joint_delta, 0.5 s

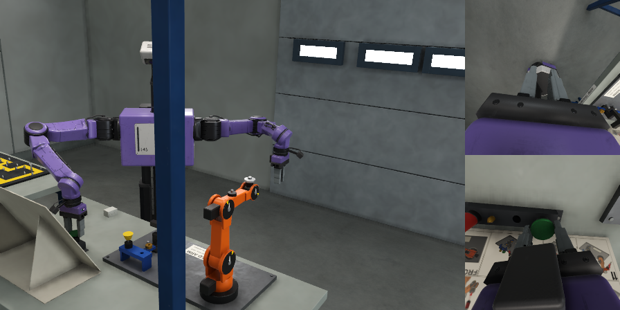R joints 100 67 59 111 -72 -80 -89, 448 -310 74, 0 0 -100, 41 91 0, 46. L joints 97 128 90 123 -50 -119 -90, 246 550 214, 0 -1 -100, 82 -57 1, 26. Torso joints 749. Base. Camera 2075 148 925, -95 10 -31, 9 100 3

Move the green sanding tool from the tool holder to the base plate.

R604485522524624385535490 L500498499498499500500500 B500500500
